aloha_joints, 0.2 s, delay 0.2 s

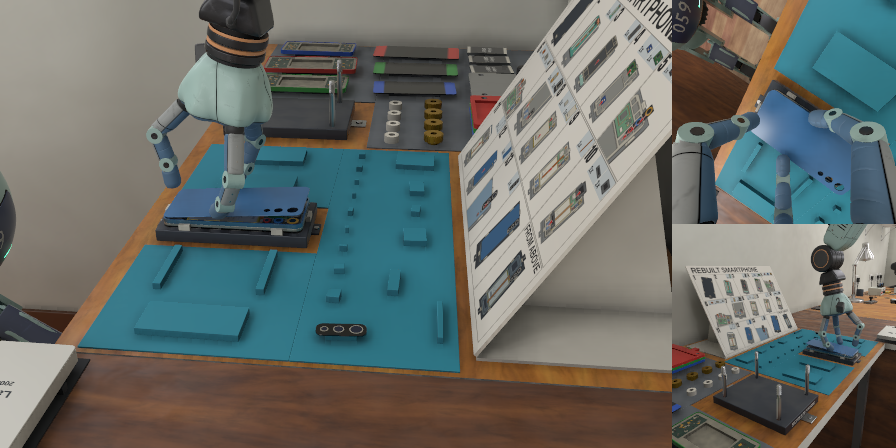R joints 6 17 117 -1 49 -7, 334 -46 44, -25 0 -97, 97 2 -25, 63, tips 0 -39 144, 36 19 145, -35 19 145. Torso joints 155. Base. Camera 559 -768 399, -11 87 -47, 99 12 0
[0.109, 0.293, 2.051, -0.013, 0.851, -0.116, 0.45, 0.000, -0.039, 0.144, 0.036, 0.019, 0.145, -0.035, 0.019, 0.145, 0.155, 0.000, 0.000, 0.000]

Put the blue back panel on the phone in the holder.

[0.108, 0.316, 2.023, -0.015, 0.890, -0.114, 0.34, 0.000, -0.039, 0.144, 0.032, 0.018, 0.144, -0.032, 0.018, 0.144, 0.155, 0.000, 0.000, 0.000]
